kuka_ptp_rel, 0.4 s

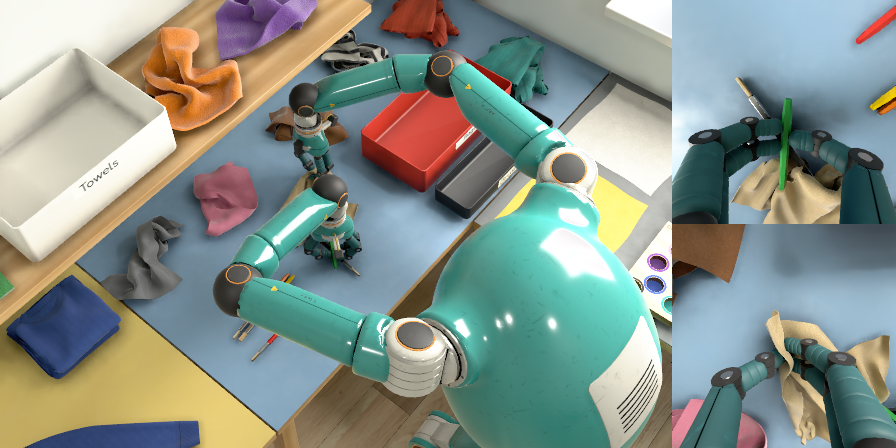R joints 122 41 -102 62 -69 73 43, 632 -111 32, -3 1 -100, -100 1 3, 0, tips 0 -5 143, 12 6 145, -12 6 145. L joints 112 45 -84 107 -94 79 136, 452 29 16, 1 -1 -100, 66 75 0, 6, tips 0 13 129, 12 -9 130, -12 -10 130. Torso joints 361. Base. Camera -264 768 1614, 39 -41 -82, -76 -65 -4

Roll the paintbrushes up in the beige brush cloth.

L: PTP_REL {A1 -0.47, A2 3.01, A3 0.12, A4 5.22, A5 -0.50, A6 0.06, A7 2.23}
L: GRIP(0.0)
